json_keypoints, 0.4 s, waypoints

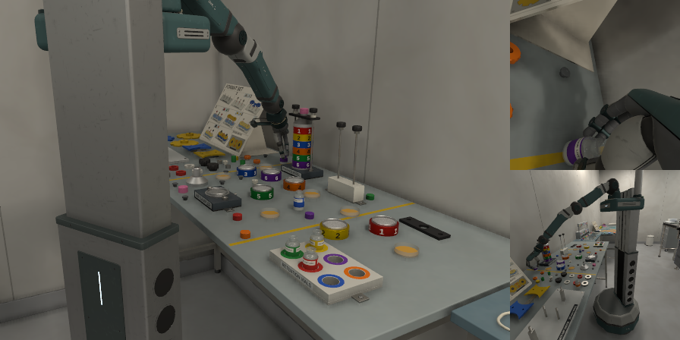R 762 16 39, 3 -20 -98, 96 28 -3, 25, tips 15 26 125, 24 66 126, 6 66 126. Base. Camera -742 -731 444, 83 48 -27, 51 -86 1
{"arm": {"points": [758.4, 40.2, 157.0, 740.5, 10.0, 40.1, 783.9, 22.8, 38.9], "thumb": [15.0, 25.7, 124.9], "index": [24.0, 66.0, 125.8], "middle": [6.3, 65.8, 125.9]}, "base": [0.0, 0.0, 0.000]}

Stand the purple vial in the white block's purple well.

{"arm": {"points": [758.3, 39.9, 156.9, 748.1, 12.2, 39.6, 776.0, 20.5, 38.9], "thumb": [16.3, 38.0, 121.3], "index": [23.0, 61.7, 124.5], "middle": [6.3, 62.2, 123.3]}, "base": [0.1, 0.0, 0.000]}
